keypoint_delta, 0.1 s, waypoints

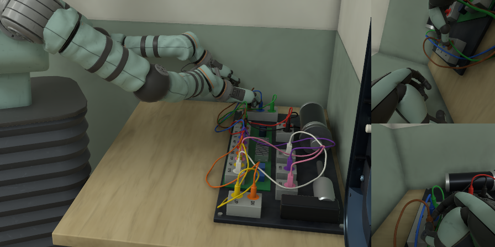R 202 586 1494, 32 65 69, 91 -1 -41, 2, tips 17 29 92, 15 48 93, 5 37 53. L 133 580 1602, 21 92 33, -97 15 20, 29, tips 13 -11 91, 13 -68 91, 5 -36 62. Base. Camera 1484, 0 40 92, 100 -1 0

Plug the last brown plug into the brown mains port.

R500501500504502498496502502t501517489i503483489m500500500 L500500500496502501505500499t500501500i500501500m500500500 B500500500
